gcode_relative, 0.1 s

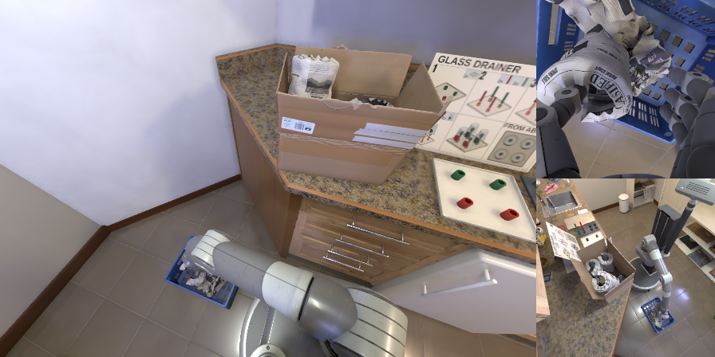R 169 600 266, 2 14 -99, 30 -95 -12, 109, tips 0 -67 176, 30 65 178, 0 66 178, -30 66 178. Base. Camera 10 178 1460, 57 17 -80, 29 -96 0

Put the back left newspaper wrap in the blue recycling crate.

G91 G1 X-0.4 Y-2.1 Z22.9 A0.5 B0.1 C-1.0 S84.5
M100 (thumb) 0.0 2.5 0.0
M100 (index) 0.0 -3.1 0.0
M100 (middle) 0.0 -2.1 0.0
M100 (ring) 0.0 -3.0 0.0
